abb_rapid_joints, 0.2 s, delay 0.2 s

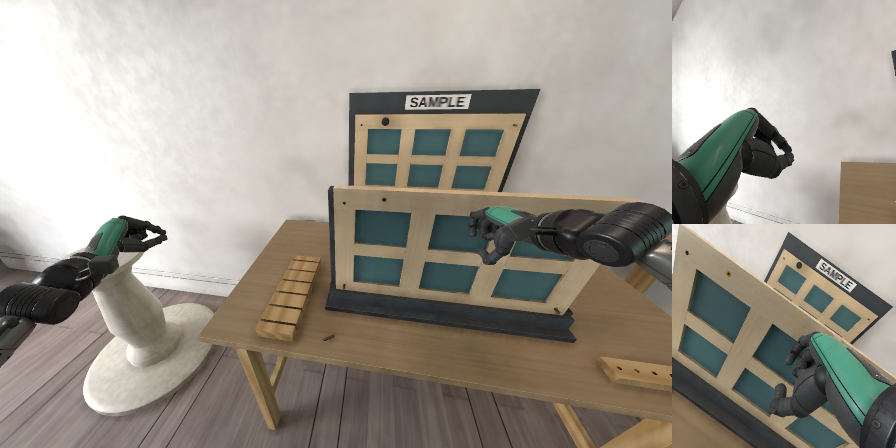R joints 48 58 -32 117 48 -58 36, 573 -203 1061, 35 20 -91, 91 17 39, 18, tips 17 24 107, 17 70 108, 6 43 74, -10 40 66, -21 39 60. L joints -20 44 38 116 34 -18 44, 506 508 1064, 84 -9 -53, -51 -45 -73, 0, tips 15 -39 124, 17 -51 125, 7 -44 68, -10 -41 61, -21 -40 55. Torso joints 264. Base. Head 10 24. Camera 138 16 1343, 85 16 -50, 17 -98 -2
T_ROB_R: MoveAbsJ [48.1,58.4,-31.9,116.8,48.3,-58.2,36.4], vmax, fine, tool0;
T_ROB_R: g_MoveTo 17.7;
T_ROB_R: Set_thumb [16.5,23.8,106.7];
T_ROB_R: Set_index [16.9,69.7,107.5];
T_ROB_R: Set_middle [6.4,43.3,74.0];
T_ROB_R: Set_ring [-10.0,40.1,66.0];
T_ROB_R: Set_little [-21.0,38.7,59.8];
T_ROB_L: MoveAbsJ [-20.5,44.2,38.3,116.2,34.4,-18.5,44.0], vmax, fine, tool0;
T_ROB_L: g_MoveTo 0.0;
T_ROB_L: Set_thumb [15.2,-39.4,123.7];
T_ROB_L: Set_index [16.6,-51.5,125.1];
T_ROB_L: Set_middle [6.7,-43.7,68.1];
T_ROB_L: Set_ring [-9.5,-41.3,60.5];
T_ROB_L: Set_little [-21.1,-40.5,54.9];
Set_torso [264.4];
Set_base [0.0,0.0,0.0];
Set_head [10.0,24.1];

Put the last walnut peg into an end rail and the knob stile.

T_ROB_R: MoveAbsJ [47.1,49.5,-38.1,113.9,48.1,-58.5,35.1], vmax, fine, tool0;
T_ROB_R: g_MoveTo 14.3;
T_ROB_R: Set_thumb [17.5,26.5,106.5];
T_ROB_R: Set_index [16.8,66.2,107.7];
T_ROB_R: Set_middle [6.4,43.4,73.4];
T_ROB_R: Set_ring [-10.1,40.6,65.5];
T_ROB_R: Set_little [-20.7,38.7,59.8];
T_ROB_L: MoveAbsJ [-20.5,44.3,38.3,116.2,34.4,-18.4,44.0], vmax, fine, tool0;
T_ROB_L: Set_thumb [15.6,-41.9,123.0];
T_ROB_L: Set_index [17.2,-49.4,124.3];
T_ROB_L: Set_middle [6.6,-43.7,68.4];
T_ROB_L: Set_ring [-9.6,-41.0,60.7];
T_ROB_L: Set_little [-21.6,-40.4,54.8];
Set_head [9.8,24.1];
